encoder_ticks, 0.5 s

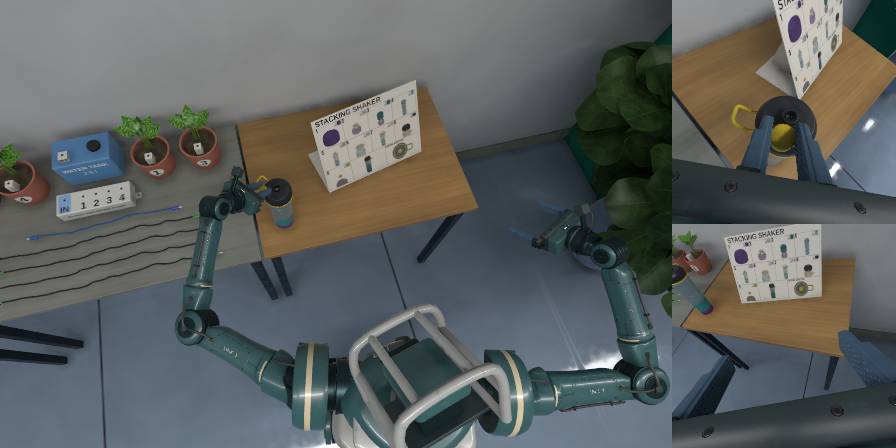R joints 72 87 -51 107 115 -59 158, 482 -348 1219, 62 53 -58, 65 -76 0, 110. L joints 56 65 -40 81 98 -62 149, 596 389 1108, 62 -46 -64, -59 -81 1, 24. Torso joints 455. Base. Camera 48 186 2194, 38 -2 -93, 3 -100 3
2866,3042,1470,3269,3351,1382,3847,110,2689,2787,1594,2971,3160,1343,3742,24,455,0,0,2048

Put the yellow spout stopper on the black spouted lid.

2865,3042,1470,3268,3352,1382,3847,110,2698,2767,1591,2968,3156,1332,3735,14,455,0,0,2048
